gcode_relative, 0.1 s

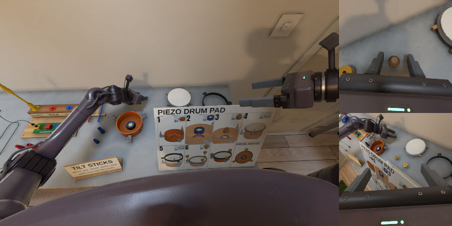R 336 -278 1137, 49 61 -62, 63 -74 -24, 110. L 631 77 833, 53 -44 -72, -63 -77 0, 50. Base. Camera 122 -11 1427, 53 -8 -85, -14 -99 0

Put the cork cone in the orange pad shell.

T2 G91 G1 X-0.1 Y0.6 Z-2.7 A0.2 B0.1 C0.0 S50.3
